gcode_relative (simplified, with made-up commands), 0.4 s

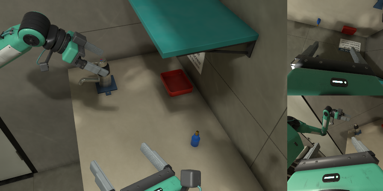R 427 -66 331, -5 100 -7, 94 2 -33, 110. L 548 286 297, 71 -29 -64, 32 94 -7, 110. Base. Camera 330 -306 773, 37 59 -72, 84 -55 -1

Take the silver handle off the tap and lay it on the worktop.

T1 G91 G1 X0.0 Y0.3 Z0.0
T2 G91 G1 X-2.4 Y27.7 Z-3.8 A24.5 B-0.9 C-21.5 S110.0
